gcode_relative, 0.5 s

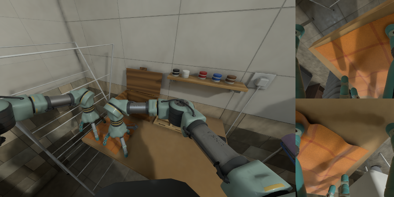R 449 133 21, -8 5 -100, -88 47 9, 142, tips 0 -82 147, 71 41 146, -71 41 146. L 552 311 21, -8 5 -100, 87 -48 -9, 142, tips 0 82 147, 71 -41 146, -71 -41 147. Base. Head -3 33. Camera 115 -4 534, 83 -5 -55, -6 -100 0

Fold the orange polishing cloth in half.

T1 G91 G1 X-2.4 Y1.4 Z0.4 A0.0 B0.0 C0.0 S133.0
T2 G91 G1 X-3.9 Y2.0 Z0.3 A0.0 B0.0 C0.0 S132.7
